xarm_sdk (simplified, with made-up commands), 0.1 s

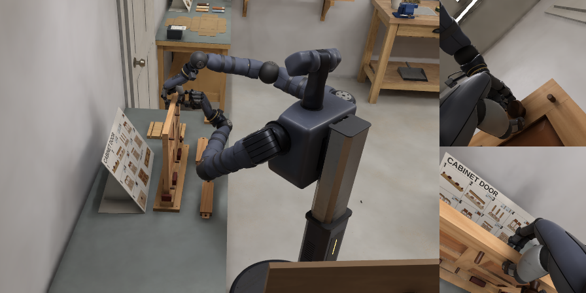R 606 193 359, 0 1 -100, 68 73 0, 18, tips 15 28 124, 24 61 125, 6 61 125, -10 43 56, -22 41 51. L 633 111 345, 69 71 8, 1 10 -99, 17, tips 15 -24 125, 15 -69 126, 6 -43 74, -10 -40 66, -21 -39 60. Base. Camera -714 1173 1268, 59 -57 -56, -67 -74 5
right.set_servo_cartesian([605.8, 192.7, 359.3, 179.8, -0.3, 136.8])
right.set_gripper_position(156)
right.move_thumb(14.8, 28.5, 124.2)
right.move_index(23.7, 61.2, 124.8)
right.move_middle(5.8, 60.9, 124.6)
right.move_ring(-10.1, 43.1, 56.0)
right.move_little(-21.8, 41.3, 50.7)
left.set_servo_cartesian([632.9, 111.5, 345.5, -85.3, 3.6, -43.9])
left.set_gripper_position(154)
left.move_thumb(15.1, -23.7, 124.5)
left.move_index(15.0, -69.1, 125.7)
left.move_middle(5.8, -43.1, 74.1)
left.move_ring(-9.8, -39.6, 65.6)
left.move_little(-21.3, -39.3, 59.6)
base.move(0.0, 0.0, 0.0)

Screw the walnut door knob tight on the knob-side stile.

right.set_servo_cartesian([606.0, 192.6, 359.4, 179.8, -0.3, 136.8])
right.set_gripper_position(27)
right.move_thumb(15.6, 40.3, 121.2)
right.move_index(22.9, 56.2, 123.2)
right.move_middle(6.2, 55.2, 122.1)
right.move_ring(-10.4, 42.5, 56.2)
right.move_little(-21.4, 41.3, 50.7)
left.set_servo_cartesian([633.3, 111.1, 345.6, -84.1, 27.4, -41.5])
left.set_gripper_position(0)
left.move_thumb(15.7, -34.9, 122.0)
left.move_index(16.6, -58.8, 123.2)
left.move_middle(5.8, -43.1, 71.1)
left.move_ring(-9.8, -39.7, 62.6)
left.move_little(-20.8, -39.3, 56.5)
